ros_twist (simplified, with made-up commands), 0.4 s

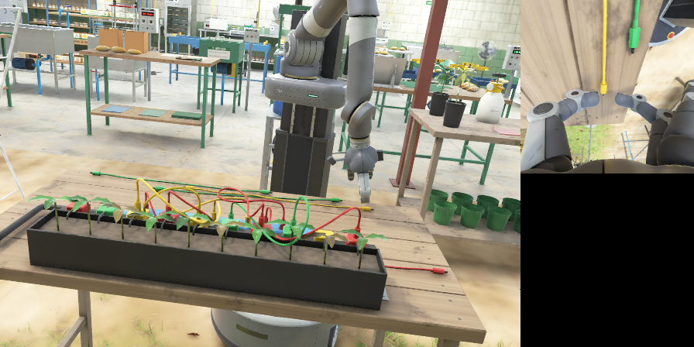R 291 337 47, -15 19 -97, -95 -31 9, 24, tips 0 -25 157, 30 125 157, 0 23 160, -30 125 157. Base. Camera 1640 534 572, -87 -36 -34, -41 91 9

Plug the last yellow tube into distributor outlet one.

twist: {linear: {x: 0.001, y: 0.000, z: -0.014}, angular: {x: 0.00, y: 0.00, z: 0.00}}
gripper: {position: 0.024}
thumb: {thumb_x: 0.000, thumb_y: 0.000, thumb_z: 0.000}
index: {index_x: 0.000, index_y: 0.000, index_z: 0.000}
middle: {middle_x: 0.000, middle_y: 0.000, middle_z: 0.000}
ring: {ring_x: 0.000, ring_y: 0.000, ring_z: 0.000}
cmd_vel: {linear: {x: 0.000, y: 0.000}, angular: {z: 0.000}}
